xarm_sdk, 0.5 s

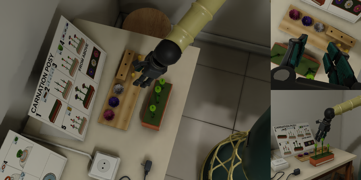R 654 -92 176, 40 7 -91, 18 -98 0, 49. Base. Camera 451 449 1382, 16 -37 -92, -95 -30 -4
arm.set_servo_cartesian([653.9, -91.5, 175.6, 179.9, -24.2, 10.5])
arm.set_gripper_position(371)
base.move(0.0, 0.0, 0.0)

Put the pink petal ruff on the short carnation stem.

arm.set_servo_cartesian([726.3, -20.9, 117.4, 179.8, -25.0, 30.5])
arm.set_gripper_position(442)
base.move(-0.2, 0.0, 0.0)
